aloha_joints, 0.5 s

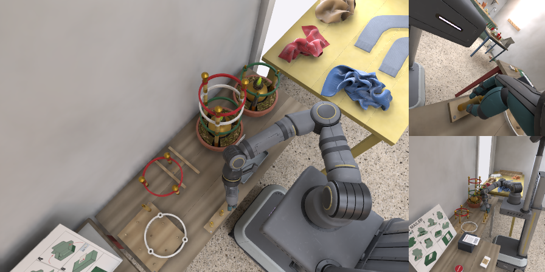R joints 54 94 78 122 -65 64 -66, 308 164 65, 0 0 -100, -58 81 0, 11, tips 13 27 104, 20 50 106, 6 51 105. Torso joints 543. Base. Camera 255 350 1106, 27 -28 -92, -75 -66 -2
[0.942, 1.634, 1.367, 2.133, -1.142, 1.114, -1.161, 0.13, 0.013, 0.027, 0.104, 0.020, 0.050, 0.106, 0.006, 0.051, 0.105, 0.543, 0.000, 0.000, 0.000]

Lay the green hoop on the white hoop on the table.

[0.961, 1.602, 1.426, 2.159, -1.095, 1.135, -1.127, 0.34, 0.013, 0.019, 0.104, 0.020, 0.059, 0.106, 0.006, 0.059, 0.105, 0.543, 0.000, 0.000, 0.000]
